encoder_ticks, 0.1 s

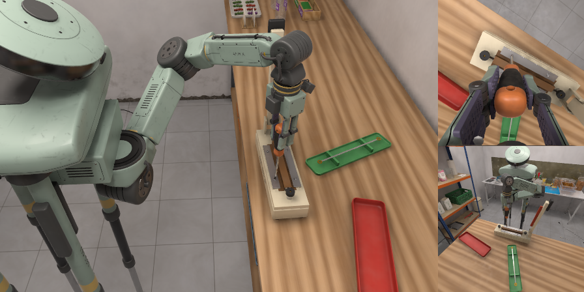R joints -70 115 62 103 -122 -109 105, 622 77 236, 0 0 -100, -51 86 0, 31. Torso joints 603. Base. Camera 443 -657 889, 2 73 -68, 100 -4 -1
1250,3351,2749,3220,659,806,3238,31,603,0,0,2048

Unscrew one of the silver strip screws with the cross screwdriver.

1230,3393,2780,3216,632,846,2950,22,603,0,0,2048
